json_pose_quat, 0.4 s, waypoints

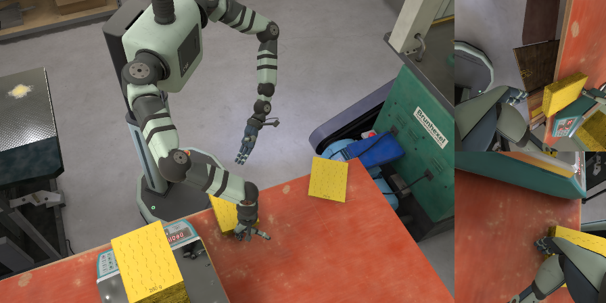R 534 -372 56, 64 3 -77, -76 -6 -64, 81, tips 13 -22 97, 17 100 97, 3 101 99, -11 101 95. L 366 -76 76, -7 -98 19, 2 19 98, 81, tips 13 19 99, 17 -96 101, 3 -98 101, -11 -98 98. Camera 666 -886 1352, -23 51 -83, 91 41 0
{"right": {"position": [0.534, -0.372, 0.056], "rotation": [0.247, -0.686, 0.641, -0.238], "gripper": 0.081, "thumb": [0.013, -0.022, 0.097], "index": [0.017, 0.100, 0.097], "middle": [0.003, 0.101, 0.099], "ring": [-0.011, 0.101, 0.095]}, "left": {"position": [0.366, -0.076, 0.076], "rotation": [0.771, 0.636, -0.019, -0.029], "gripper": 0.081, "thumb": [0.013, 0.019, 0.099], "index": [0.017, -0.096, 0.101], "middle": [0.003, -0.098, 0.101], "ring": [-0.011, -0.098, 0.098]}}

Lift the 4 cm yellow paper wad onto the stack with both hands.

{"right": {"position": [0.539, -0.379, 0.088], "rotation": [0.247, -0.683, 0.646, -0.236], "thumb": [0.012, -0.009, 0.104], "index": [0.017, 0.088, 0.105], "middle": [0.003, 0.087, 0.105], "ring": [-0.011, 0.088, 0.102]}, "left": {"position": [0.366, -0.076, 0.075], "rotation": [0.774, 0.633, -0.021, -0.028], "thumb": [0.013, 0.007, 0.105], "index": [0.017, -0.085, 0.105], "middle": [0.003, -0.089, 0.105], "ring": [-0.011, -0.088, 0.102]}}
